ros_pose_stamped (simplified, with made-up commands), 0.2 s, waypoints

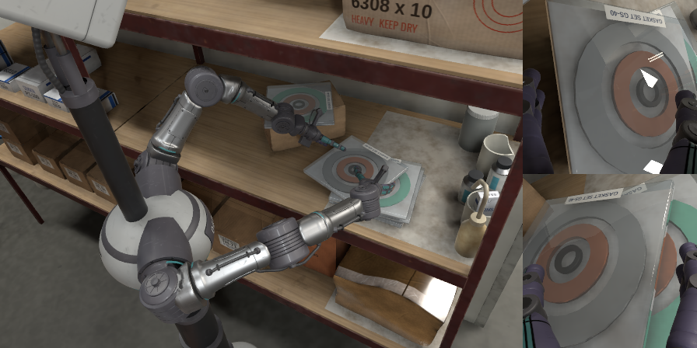R 545 46 1218, 48 75 -45, 70 -64 -32, 83, tips 0 -50 96, 8 49 97, -8 49 97. L 492 194 1225, 75 -15 -64, 18 -89 42, 83, tips 0 50 96, 8 -49 97, -8 -49 97. Camera 172 -671 2033, 9 71 -70, 97 -23 -11
right_pose: {position: {x: 0.5448, y: 0.0463, z: 1.2179}, orientation: {x: -0.808, y: -0.267, z: -0.406, w: 0.332}}
right_gripper: {position: 0.0832}
right_thumb: {thumb_x: 0.0000, thumb_y: -0.0501, thumb_z: 0.0960}
right_index: {index_x: 0.0076, index_y: 0.0490, index_z: 0.0969}
right_middle: {middle_x: -0.0076, middle_y: 0.0492, middle_z: 0.0966}
left_pose: {position: {x: 0.4922, y: 0.1937, z: 1.2254}, orientation: {x: 0.890, y: 0.169, z: 0.392, w: 0.159}}
left_gripper: {position: 0.0832}
left_thumb: {thumb_x: 0.0000, thumb_y: 0.0501, thumb_z: 0.0960}
left_index: {index_x: 0.0076, index_y: -0.0491, index_z: 0.0968}
left_middle: {middle_x: -0.0076, middle_y: -0.0488, middle_z: 0.0971}

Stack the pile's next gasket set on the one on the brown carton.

right_pose: {position: {x: 0.5423, y: 0.0515, z: 1.2078}, orientation: {x: -0.808, y: -0.267, z: -0.406, w: 0.332}}
right_thumb: {thumb_x: 0.0000, thumb_y: -0.0498, thumb_z: 0.0961}
right_middle: {middle_x: -0.0076, middle_y: 0.0485, middle_z: 0.0969}
left_pose: {position: {x: 0.4944, y: 0.1894, z: 1.2135}, orientation: {x: 0.890, y: 0.170, z: 0.392, w: 0.159}}
left_thumb: {thumb_x: 0.0000, thumb_y: 0.0500, thumb_z: 0.0960}
left_index: {index_x: 0.0076, index_y: -0.0482, index_z: 0.0969}
left_middle: {middle_x: -0.0076, middle_y: -0.0488, middle_z: 0.0969}
